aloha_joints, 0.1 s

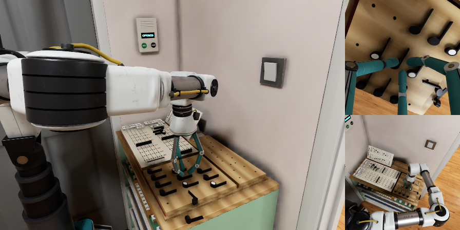R joints 100 63 -105 99 -90 79 -57, 512 -306 839, 0 0 -100, 4 -100 0, 17, tips 0 -15 199, 13 7 199, -13 7 199. Torso joints 300. Base. Camera 280 -841 1249, 33 88 -34, 93 -37 -5
[1.744, 1.104, -1.840, 1.730, -1.563, 1.383, -0.987, 0.10, 0.000, -0.015, 0.199, 0.013, 0.007, 0.199, -0.013, 0.007, 0.199, 0.300, 0.000, 0.000, 0.000]

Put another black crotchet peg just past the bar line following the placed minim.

[1.743, 1.106, -1.840, 1.732, -1.569, 1.383, -0.997, 0.09, 0.000, -0.014, 0.199, 0.013, 0.007, 0.199, -0.013, 0.007, 0.199, 0.300, 0.000, 0.000, 0.000]
